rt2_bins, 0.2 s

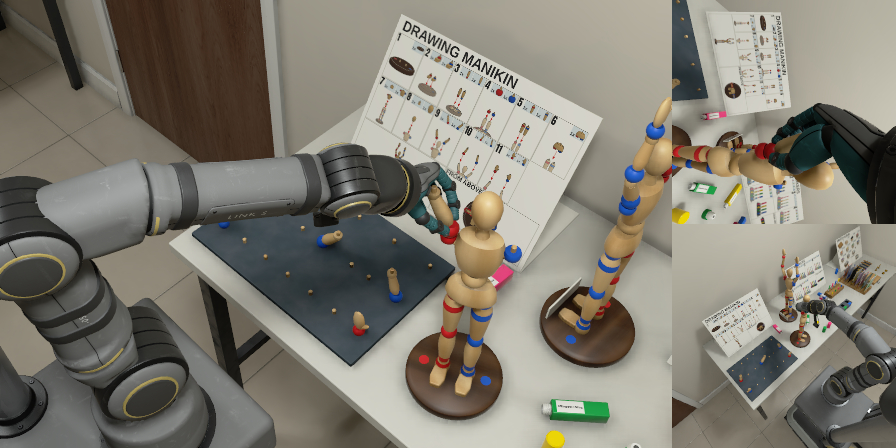R 445 -133 1159, 29 -45 -85, 91 39 11, 10, tips 10 24 104, 20 46 105, 6 49 106. Base. Camera -96 -493 1885, 46 47 -76, 71 -70 -1

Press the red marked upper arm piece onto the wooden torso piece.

0 129 127 127 128 128 128 221 127 125 128 128 130 128 128 131 129 128 128 128
